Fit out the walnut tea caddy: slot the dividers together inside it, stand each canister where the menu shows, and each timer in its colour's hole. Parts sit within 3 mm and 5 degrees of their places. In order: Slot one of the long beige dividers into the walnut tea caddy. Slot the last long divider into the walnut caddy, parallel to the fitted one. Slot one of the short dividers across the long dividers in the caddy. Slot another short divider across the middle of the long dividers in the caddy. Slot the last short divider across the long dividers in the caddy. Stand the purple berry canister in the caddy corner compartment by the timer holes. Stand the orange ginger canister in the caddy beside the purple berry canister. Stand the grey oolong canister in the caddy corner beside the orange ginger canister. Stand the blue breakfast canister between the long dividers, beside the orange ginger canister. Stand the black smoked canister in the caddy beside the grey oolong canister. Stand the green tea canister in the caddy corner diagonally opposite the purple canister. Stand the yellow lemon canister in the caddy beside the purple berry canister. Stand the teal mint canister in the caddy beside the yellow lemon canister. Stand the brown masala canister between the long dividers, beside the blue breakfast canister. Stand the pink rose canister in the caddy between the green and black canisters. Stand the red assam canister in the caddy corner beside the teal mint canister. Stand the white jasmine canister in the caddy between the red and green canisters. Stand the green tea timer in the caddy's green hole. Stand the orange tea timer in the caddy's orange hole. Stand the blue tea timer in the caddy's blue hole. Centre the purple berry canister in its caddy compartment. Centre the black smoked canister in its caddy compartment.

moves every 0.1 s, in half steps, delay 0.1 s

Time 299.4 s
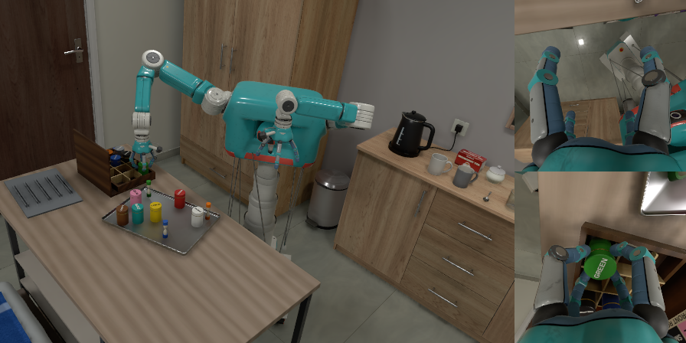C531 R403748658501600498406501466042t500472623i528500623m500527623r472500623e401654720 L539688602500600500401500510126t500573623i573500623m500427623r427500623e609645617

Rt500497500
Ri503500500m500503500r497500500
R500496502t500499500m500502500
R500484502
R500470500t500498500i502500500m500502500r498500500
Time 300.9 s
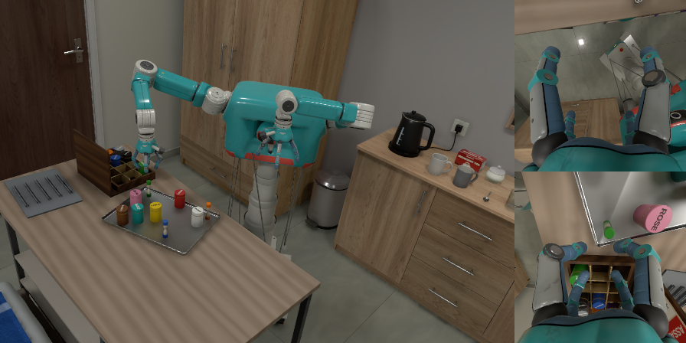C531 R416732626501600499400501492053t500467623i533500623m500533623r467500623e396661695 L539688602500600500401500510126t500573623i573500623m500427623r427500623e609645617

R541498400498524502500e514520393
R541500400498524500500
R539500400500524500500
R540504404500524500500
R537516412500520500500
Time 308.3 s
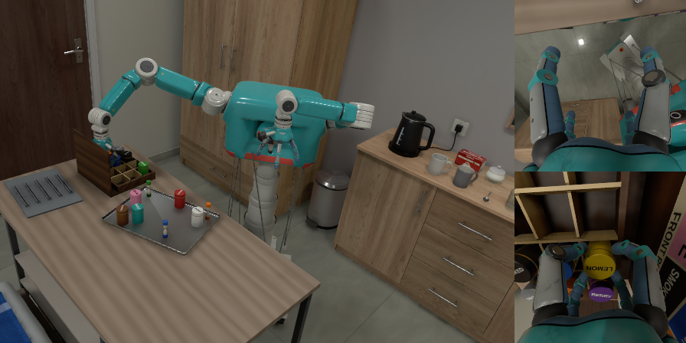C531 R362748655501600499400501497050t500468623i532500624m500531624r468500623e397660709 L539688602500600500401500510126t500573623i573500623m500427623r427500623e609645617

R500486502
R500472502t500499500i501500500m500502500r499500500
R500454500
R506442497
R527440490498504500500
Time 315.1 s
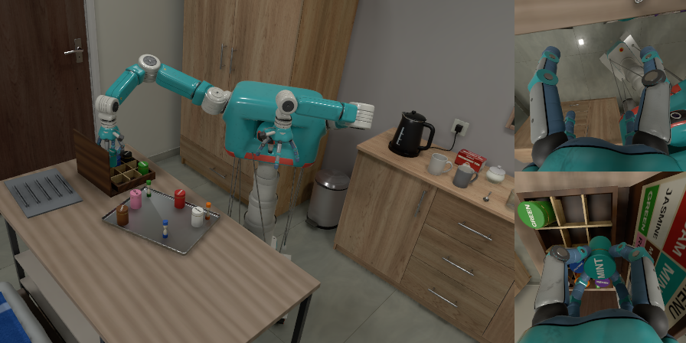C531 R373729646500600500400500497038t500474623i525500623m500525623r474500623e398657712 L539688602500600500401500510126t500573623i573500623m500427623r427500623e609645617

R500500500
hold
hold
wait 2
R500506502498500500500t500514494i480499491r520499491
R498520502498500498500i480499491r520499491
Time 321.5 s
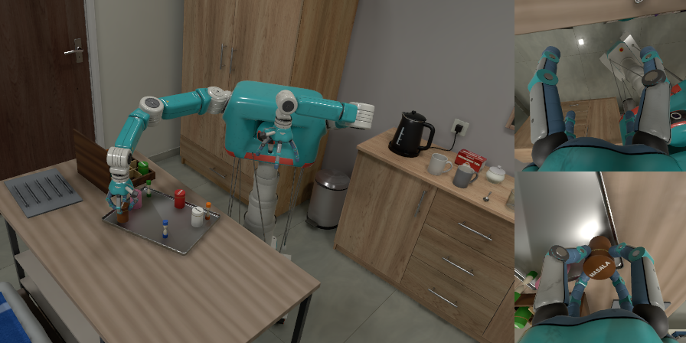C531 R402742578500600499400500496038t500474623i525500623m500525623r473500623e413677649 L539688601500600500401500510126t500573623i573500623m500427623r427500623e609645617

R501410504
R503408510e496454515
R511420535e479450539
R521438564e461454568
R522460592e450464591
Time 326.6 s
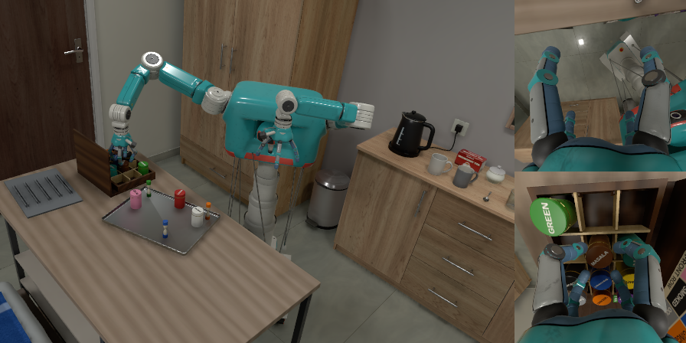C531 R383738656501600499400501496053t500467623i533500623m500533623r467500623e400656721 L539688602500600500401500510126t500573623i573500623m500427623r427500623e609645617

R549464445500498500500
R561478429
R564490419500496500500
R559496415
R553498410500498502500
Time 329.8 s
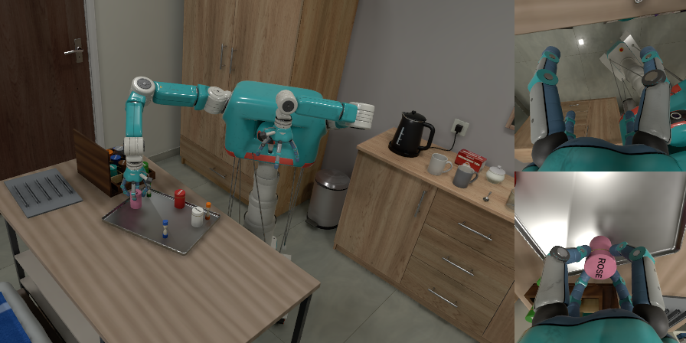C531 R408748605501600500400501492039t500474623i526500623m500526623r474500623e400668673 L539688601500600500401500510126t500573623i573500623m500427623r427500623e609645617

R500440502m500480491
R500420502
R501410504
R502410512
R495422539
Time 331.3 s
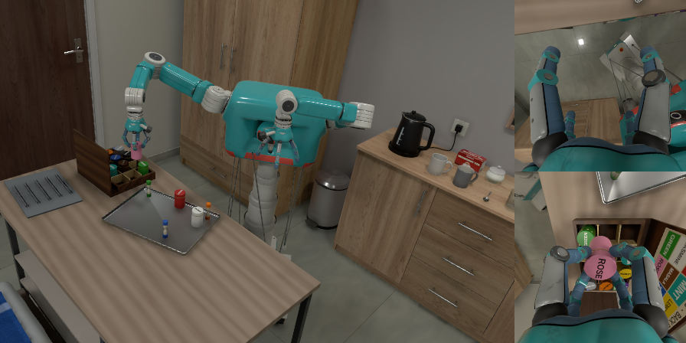C531 R396720656500600499400500492038t500475623i526500623m500526623r474500623e403657731 L539688602500600500401500510126t500573623i573500623m500427623r427500623e609645617

R475540566e522502547
R484538534
R495528511
R500516502
R500506500
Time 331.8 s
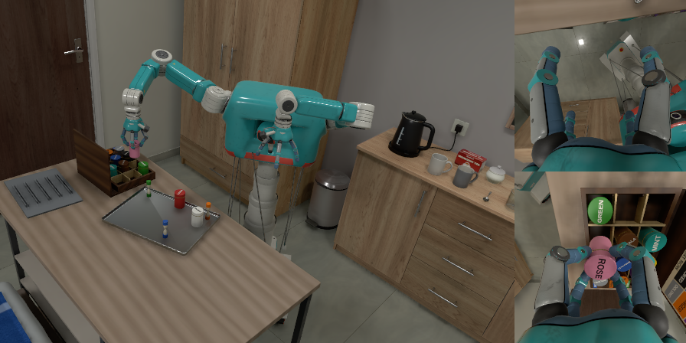C531 R392729668500600499400500491038t500475623i526500623m500526623r474500623e406657737 L539688602500600500401500510126t500573623i573500623m500427623r427500623e609645617

hold
hold
hold
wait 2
R500508502
R500520502
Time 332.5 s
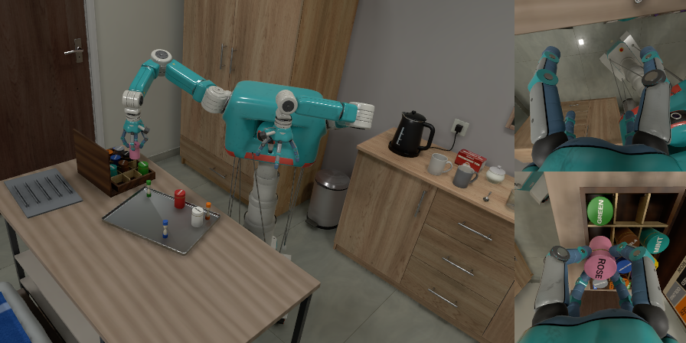C531 R392730668500600499400500492038t500475623i526500623m500526623r474500623e406657737 L539688602500600500401500510126t500573623i573500623m500427623r427500623e609645617

R500540502500500498500
R500554500
R500560500
R500556502t500510496i486500495m500485494r515500495
R500540502t500503499i495500499m500495499r505500499e492506485
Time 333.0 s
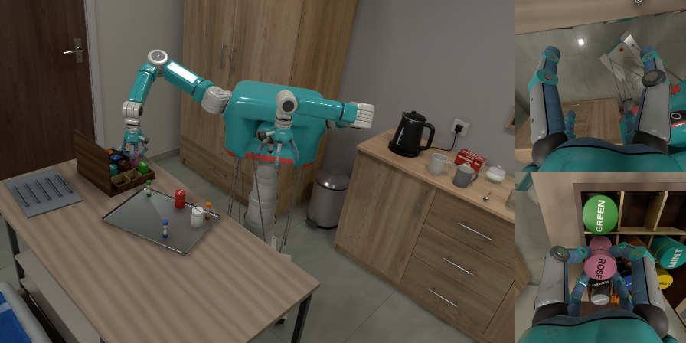C531 R392744668501600499400501491038t500475623i526500623m500526623r474500623e404657732 L539688602500600500401500510126t500573623i573500623m500427623r427500623e609645617

R500522502t500499500i501500500m500501500r499500500
R500508500t500498500i502500500m500502500r498500500
Rt500497500i503500500m500503500r497500500
Rt500496500i504500500m500504500r496500500
hold
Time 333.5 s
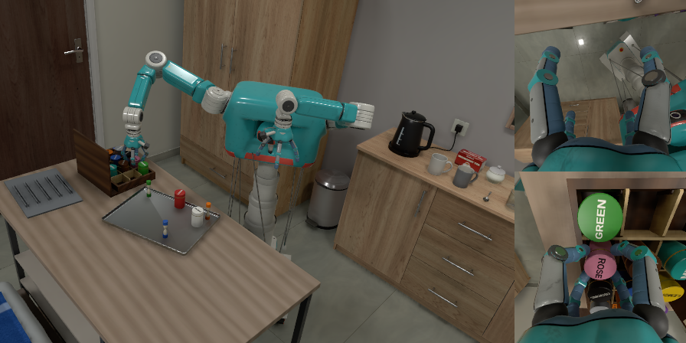C531 R392748668501600499400501492046t500471623i529500623m500530623r471500623e403658730 L539688602500600500401500510126t500573623i573500623m500427623r427500623e609645617

hold
R500484502t500499500
R500468502t500498500i502500500m500502500r498500500
R502450500
R507438495
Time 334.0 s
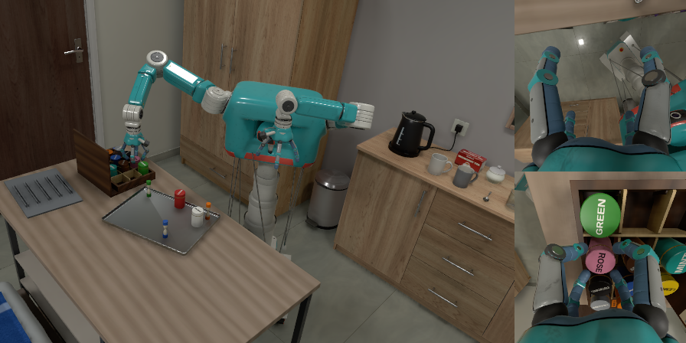C531 R392742668501600499400501492052t500467623i532500623m500533623r468500623e404657733 L539688602500600500401500510126t500573623i573500623m500427623r427500623e609645617

R527440476
R550452453
R568470434
R579484427
R581494425
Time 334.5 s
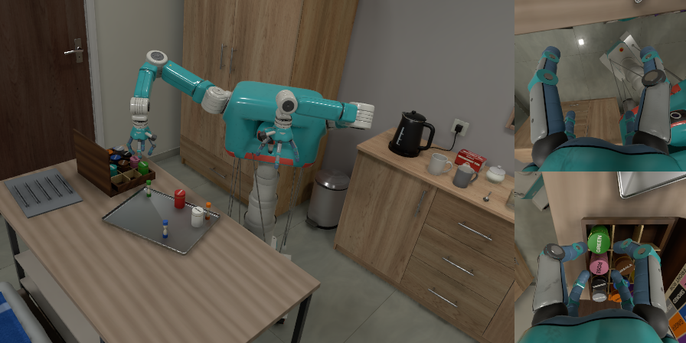C531 R406732655501600499400501492053t500467623i533500623m500533623r467500623e401657725 L539688602500600500401500510126t500573623i573500623m500427623r427500623e609645617

R581498425
R583498424
R582498422500500502500
R582498422
R582498422e507500384
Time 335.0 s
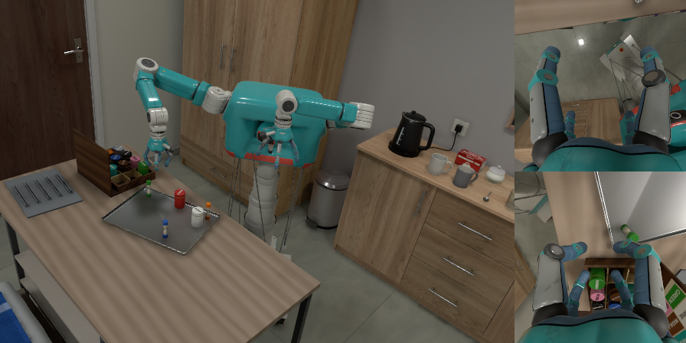C531 R428732634500600500400500491053t500467623i533500623m500533623r467500623e397658697 L539688602500600500401500510126t500573623i573500623m500427623r427500623e609645617

R581500425e517496387
R581502427
R574516434
R561526443
R538528465
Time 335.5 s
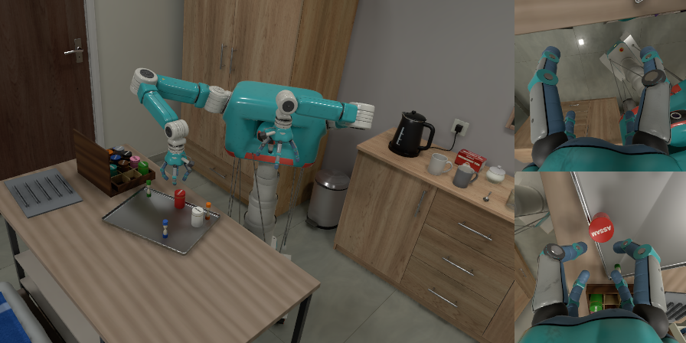C531 R448735615500600500400500492053t500467623i533500623m500533623r467500623e403660669 L539688601500600500401500510126t500573623i573500623m500427623r427500623e609645617

R516522486
R504514497
R502506502
hold
hold
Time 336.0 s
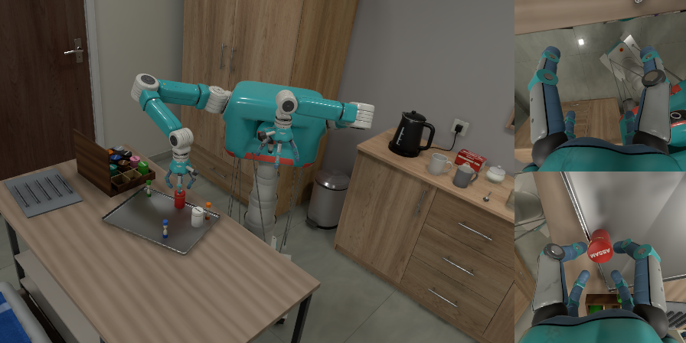C531 R450739613500600500400500492053t500467623i533500623m500533623r467500623e405662665 L539688601500600500401500510126t500573623i573500623m500427623r427500623e609645617

hold
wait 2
R500506500
R500518500
R500530500
R502536502t500504500i496500500m500495500r504500500
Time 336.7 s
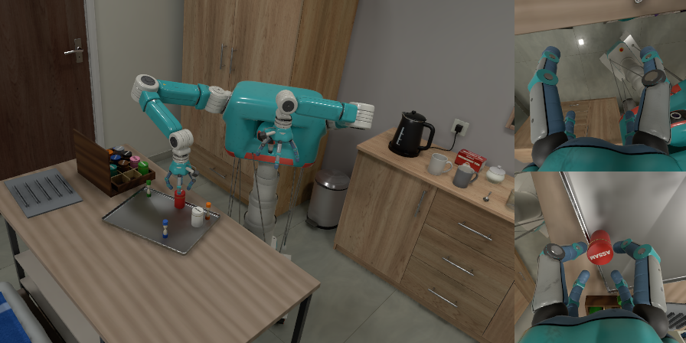C531 R450742613500600500400500492053t500467623i533500623m500533623r467500623e405663664 L539688601500600500401500510126t500573623i573500623m500427623r427500623e609645617

R502530502t500505500i495500500m500494500r505500500
R500520502t500505500i495500500r505500500
Rt500505500i495500500m500494500r505500500
Rt500505500i495500500m500494500r505500500
R500498502t500501500i495500500m500497500r505500500
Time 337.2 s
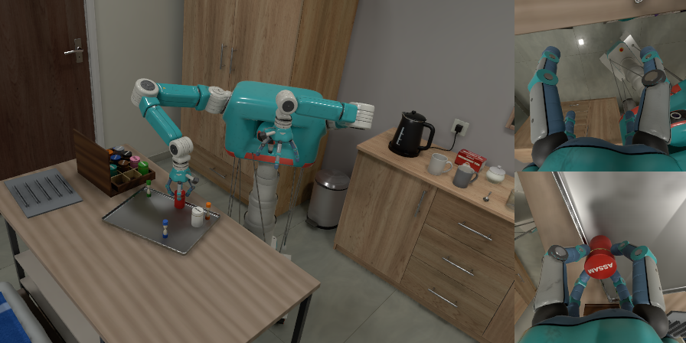C531 R450748613500600500400500492041t500473623i527500624m500527624r473500623e405666663 L539688601500600500401500510126t500573623i573500623m500427623r427500623e609645617

Rt500502499i496500499m500495498r504500499
Rt500508497i489500496m500487495r511500496
Rt500513495i482500492m500481492r518500492
Rt500515494i479500491m500479491r520500491
Ri480500491
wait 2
R500486502
R500470502
R500446500e500472512
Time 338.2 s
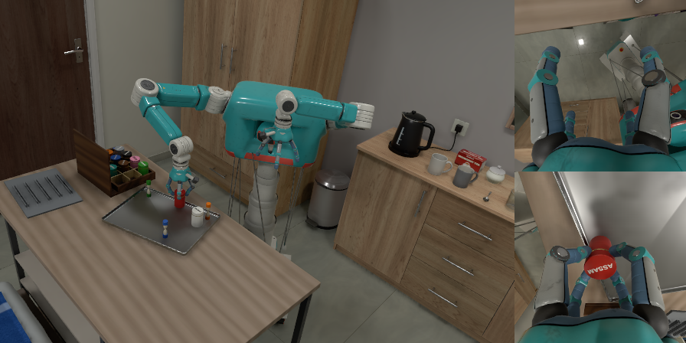C531 R450746613500600500400500492038t500474623i526500623m500525623r475500623e405665664 L539688601500600500401500510126t500573623i573500623m500427623r427500623e609645617

R500426502
R500414502
R494412503
R473420510
R450434519
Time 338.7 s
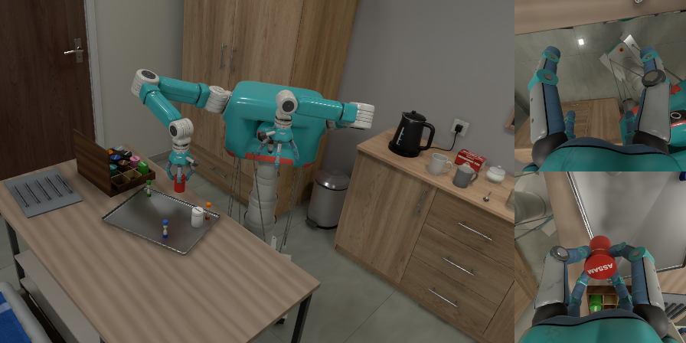C531 R448725614500600499400500492038t500474623i526500623m500525623r475500623e404657670 L539688601500600500401500510126t500573623i573500623m500427623r427500623e609645617

R425456530
R408476535
R400490538
R398494538
R398496538
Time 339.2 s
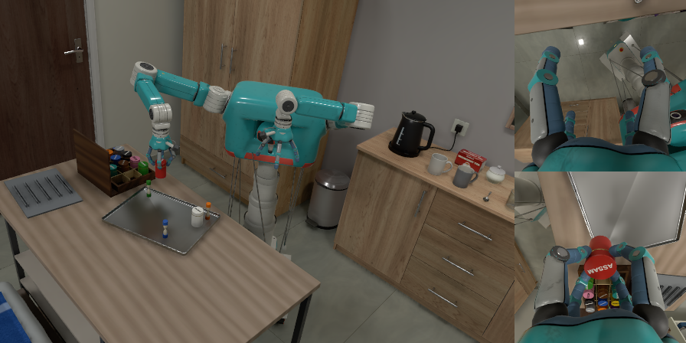C531 R424719622500600499400500492038t500474623i526500623m500525623r475500623e398656690 L539688601500600500401500510126t500573623i573500623m500427623r427500623e609645617

R400498538
R400498538
R398498536
R398504536
R404512535
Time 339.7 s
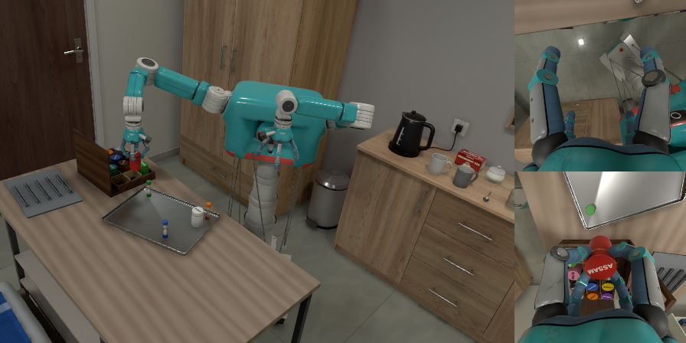C531 R396720632500600499400500492038t500474623i526500623m500525623r475500623e397657704 L539688602500600500401500510126t500573623i573500623m500427623r427500623e609645617

R423528530
R446540521
R473536510
R492526503
R502514502
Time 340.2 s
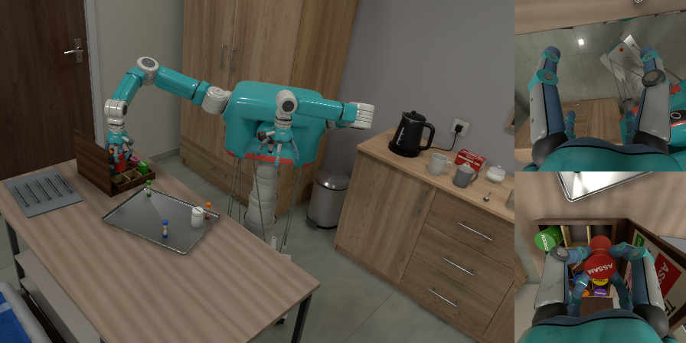C531 R384729636500600500400500492038t500474623i526500623m500525623r475500623e397658706 L539688601500600500401500510126t500573623i573500623m500427623r427500623e609645617

R502506502
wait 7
R500496500
hold
hold
hold
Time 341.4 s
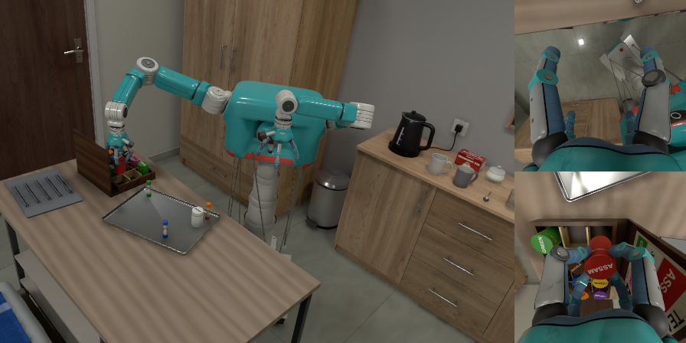C531 R384730636500600500400500492038t500474623i526500623m500525623r475500623e397658706 L539688601500600500401500510126t500573623i573500623m500427623r427500623e609645617

R500506502
R500518502498500498500
R498538502
R498554502
R500560502
R500556502t500510496i485499494m500484494r515499494
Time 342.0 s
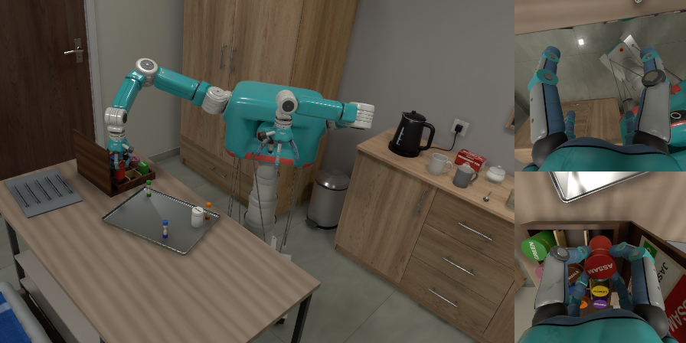C531 R384739636501600499400501492038t500474623i526500623m500525623r475500623e396660703 L539688602500600500401500510126t500573623i573500623m500427623r427500623e609645617

R500540502t500504499i495500499m500494499r505500499
R500524502t500499500i501500500m500501500r499500500
R500510502t500498500i502500500m500502500r498500500
Rt500497500i503500500m500503500r497500500
Rt500496500i504500500m500504500r496500500
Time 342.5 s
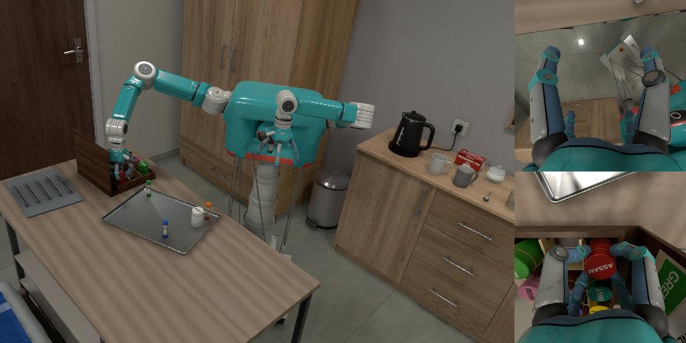C531 R384748636501600499400501492042t500472623i528500623m500527624r473500623e396661701 L539688602500600500401500510126t500573623i573500623m500427623r427500623e609645617

Rt500496500i504500500m500505500r495500500
hold
R500494502
R500484500
R502470500t500499500i501500500r499500500
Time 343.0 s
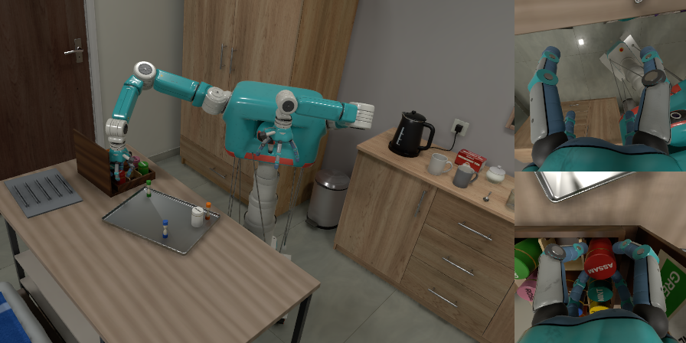C531 R384747636501600499400501492051t500468623i532500623m500532624r468500623e396661701 L539688601500600500401500510126t500573623i573500623m500427623r427500623e609645617

R502452500
R508438497t500499500
R528440486
R555450470
R577468455
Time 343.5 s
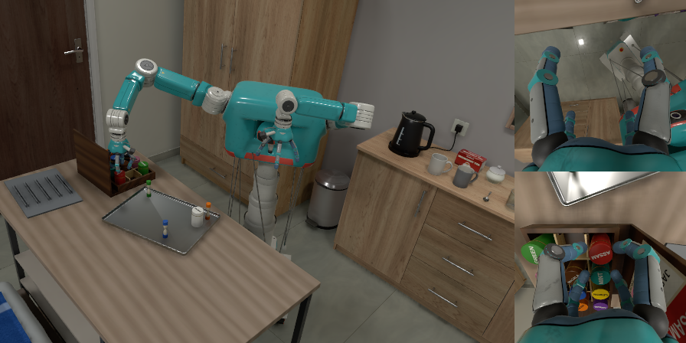C531 R388735634501600498400501492053t500467623i533500623m500533624r467500623e396659703 L539688602500600500401500510126t500573623i573500623m500427623r427500623e609645617

R590482450
R596492447
R596496447
R596498447
R594498447500500500500e514502423
